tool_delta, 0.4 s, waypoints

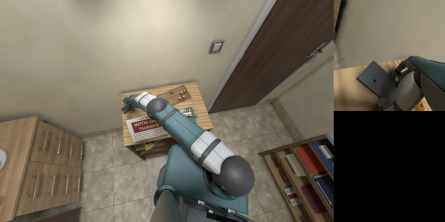R -298 950 518, 1 100 -1, -69 2 73, 33, tips 16 13 111, 16 78 110, 6 44 71. Base. Head 14 63. Camera 950, 0 89 45, 100 0 0

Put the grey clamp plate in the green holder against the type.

R500499480500500500484t501513498i502487496m500500496 B500500500 E499500
